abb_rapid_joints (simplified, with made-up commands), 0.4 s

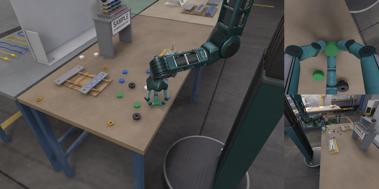R joints -45 -5 92 -38 -99 -75, 300 127 817, 0 0 -100, -47 88 0, 25, tips 0 -21 153, 18 10 153, -18 10 154. Torso joints 804. Base. Camera 45 763 1442, 35 -68 -65, -90 -45 -2
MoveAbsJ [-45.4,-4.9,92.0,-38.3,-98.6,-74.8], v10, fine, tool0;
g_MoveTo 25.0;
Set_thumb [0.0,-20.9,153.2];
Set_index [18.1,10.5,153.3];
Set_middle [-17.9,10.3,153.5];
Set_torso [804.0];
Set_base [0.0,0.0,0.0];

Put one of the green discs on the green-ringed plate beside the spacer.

MoveAbsJ [-45.4,-5.6,99.7,-39.2,-104.1,-79.2], v80, fine, tool0;
g_MoveTo 9.3;
Set_thumb [0.0,-16.0,150.2];
Set_index [10.5,5.7,148.6];
Set_middle [-10.0,5.4,148.8];
